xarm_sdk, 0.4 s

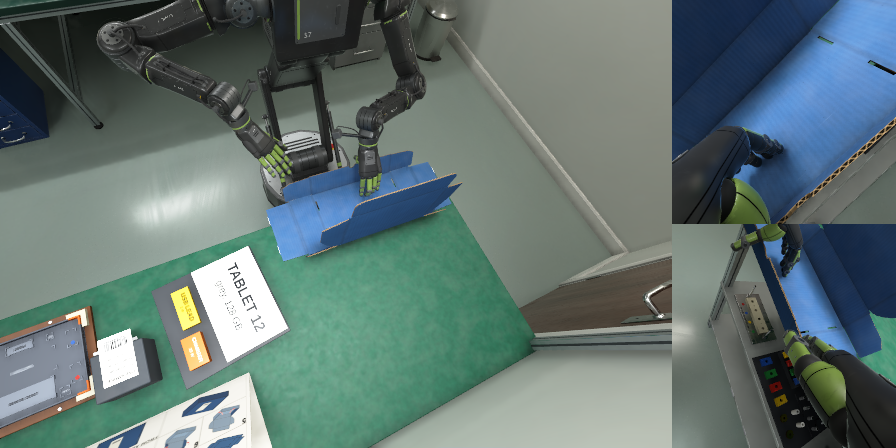R 326 -274 906, -12 -9 -99, 75 64 -15, 30, tips 55 104 74, 27 143 97, 4 153 102, -18 145 98, -39 123 85. L 460 25 825, -14 2 -99, -98 14 14, 96, tips 10 29 114, 21 -106 124, 5 -110 124, -12 -107 122, -32 -103 103. Base. Camera 918 -349 1740, -32 23 -92, 37 92 10
right.set_servo_cartesian([326.0, -274.2, 905.5, -171.3, -0.3, 130.5])
right.set_gripper_position(263)
right.move_thumb(55.1, 103.6, 74.2)
right.move_index(26.8, 143.3, 97.2)
right.move_middle(4.2, 153.4, 102.0)
right.move_ring(-17.6, 145.0, 97.6)
right.move_little(-39.5, 123.2, 84.9)
left.set_servo_cartesian([459.5, 25.3, 824.6, 172.1, 0.2, -97.9])
left.set_gripper_position(850)
left.move_thumb(10.4, 28.6, 114.0)
left.move_index(21.2, -106.0, 124.1)
left.move_middle(4.8, -109.6, 124.1)
left.move_ring(-12.5, -107.1, 121.5)
left.move_little(-32.5, -102.9, 103.3)
base.move(0.0, 0.0, 0.0)

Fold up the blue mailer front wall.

right.set_servo_cartesian([326.8, -274.0, 905.4, -171.2, -0.4, 130.5])
right.set_gripper_position(264)
right.move_thumb(54.9, 103.8, 74.2)
right.move_index(26.8, 142.8, 97.1)
right.move_middle(4.1, 153.5, 101.9)
right.move_ring(-17.6, 145.0, 97.0)
right.move_little(-39.8, 123.2, 85.4)
left.set_servo_cartesian([458.7, 26.6, 817.5, 170.1, 0.0, -98.2])
left.move_thumb(21.9, 26.9, 116.7)
left.move_index(21.5, -105.9, 124.7)
left.move_middle(2.3, -108.5, 126.6)
left.move_ring(-12.5, -106.9, 121.6)
left.move_little(-32.4, -102.7, 103.6)
